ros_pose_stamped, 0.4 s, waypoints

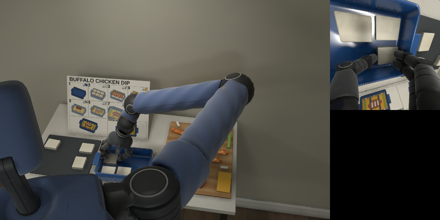R 714 -198 43, 14 31 -94, 38 86 34, 42, tips 0 -32 176, 15 32 177, -15 32 177. Camera -334 -163 1332, 69 -19 -70, -28 -96 -2
pose: {position: {x: 0.7136, y: -0.1978, z: 0.0434}, orientation: {x: 0.204, y: 0.964, z: 0.168, w: 0.036}}
gripper: {position: 0.0421}
thumb: {thumb_x: 0.0000, thumb_y: -0.0324, thumb_z: 0.1758}
index: {index_x: 0.0152, index_y: 0.0322, index_z: 0.1773}
middle: {middle_x: -0.0152, middle_y: 0.0323, middle_z: 0.1773}

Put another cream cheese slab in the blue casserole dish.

pose: {position: {x: 0.7129, y: -0.1994, z: 0.0490}, orientation: {x: 0.204, y: 0.964, z: 0.168, w: 0.036}}
gripper: {position: 0.0511}
thumb: {thumb_x: 0.0000, thumb_y: -0.0374, thumb_z: 0.1768}
index: {index_x: 0.0152, index_y: 0.0362, index_z: 0.1781}
middle: {middle_x: -0.0152, middle_y: 0.0363, middle_z: 0.1782}
